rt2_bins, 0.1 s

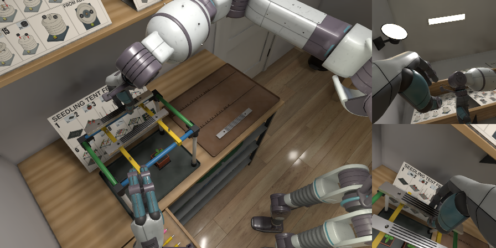R 764 -180 391, -2 5 -100, 70 -71 -5, 20, tips 22 38 153, 34 78 154, 10 78 154. L 658 94 465, 33 -93 17, 6 -16 -99, 40, tips 21 -28 153, 34 -88 154, 9 -88 154. Base. Camera 532 303 1003, 4 -57 -82, -100 -6 -1

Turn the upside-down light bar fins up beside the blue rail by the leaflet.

0 128 125 120 123 125 129 245 128 128 128 128 128 128 128 128 128 128 128 128 128 128 128 168 128 128 128 128 128 128 128 128 128 128 128 128
